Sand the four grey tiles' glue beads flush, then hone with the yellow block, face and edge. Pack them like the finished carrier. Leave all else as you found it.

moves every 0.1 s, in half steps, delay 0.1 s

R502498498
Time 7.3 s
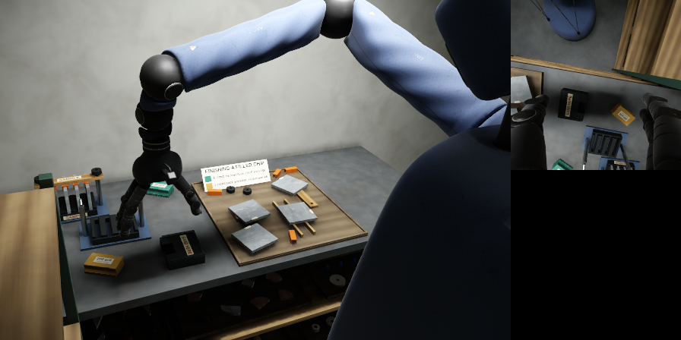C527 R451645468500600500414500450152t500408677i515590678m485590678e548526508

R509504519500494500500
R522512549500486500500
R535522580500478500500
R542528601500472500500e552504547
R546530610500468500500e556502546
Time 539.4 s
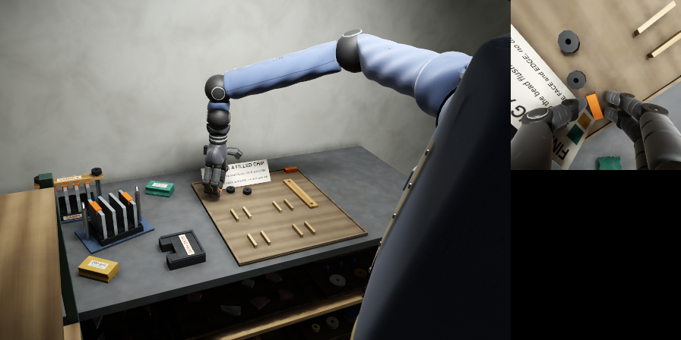C527 R477689580500600500471500404030t500473677i515526678m485526678e577561569

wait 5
R500496498
hold
hold
Rt500505500i500496500m500497500
Ri500490500m500490500
Rt500506500i500495500
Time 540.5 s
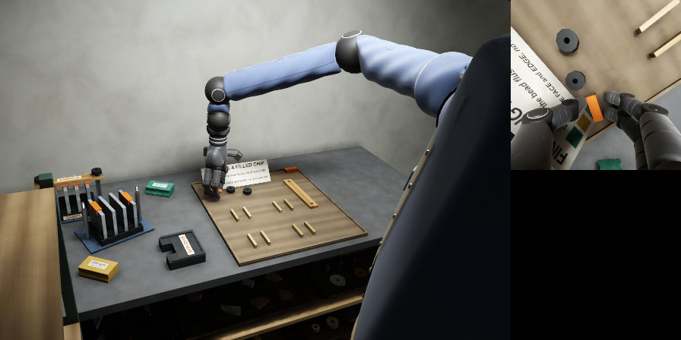C527 R476689580500600500471500404024t500476677i515523678m485523678e576561569

Rt500506500i500495500m500496500
Rt500502500i500499500
Rt500503498i500497499m500498499
Rt500504498i500496499m500496499
hold
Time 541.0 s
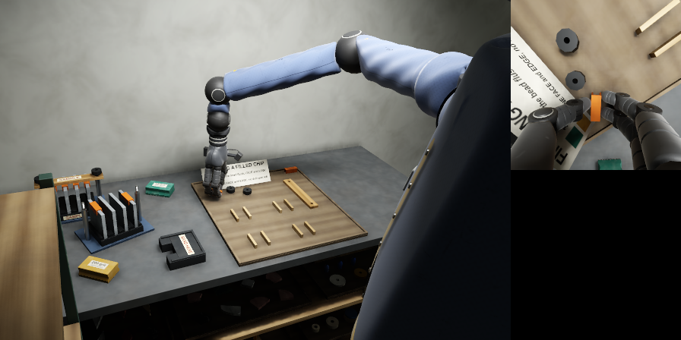C527 R476689580500600500471500404015t500481676i515518678m485519678e576561569

Rt500504499i500496499m500496499
Rt500504499
Rm500496499
R502492498t500505499
R502474498
R501454496
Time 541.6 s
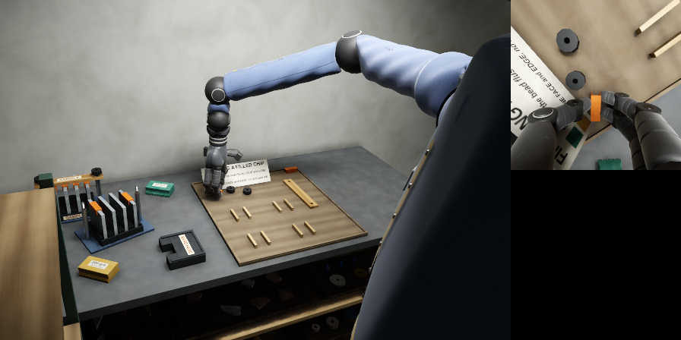C527 R476688580500600500471500404013t500482676i515517678m485518678e577560569

R501438496500502500500
R501428496500506500500e505470503
R499406496500512500500e506462501
R488386490498518500500e504452501
R458396464498524502500e466428489
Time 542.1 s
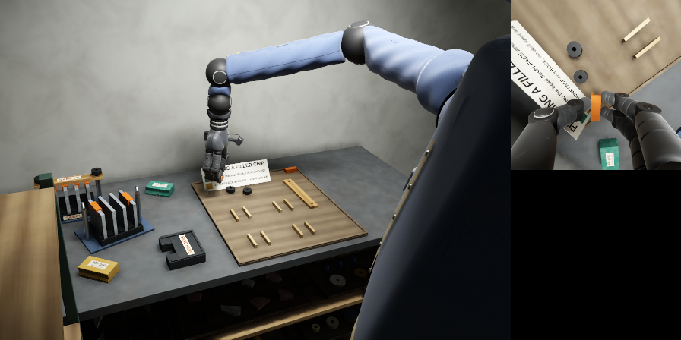C527 R475665579499600500463499407013t500482676i515517678m485518678e581549570

R427424436498526500500e425410475
R404454420500524500500e395436466
R396480415500520500500e393476464
R395496413498520500500e397504463
R395496413498520502500e401512461
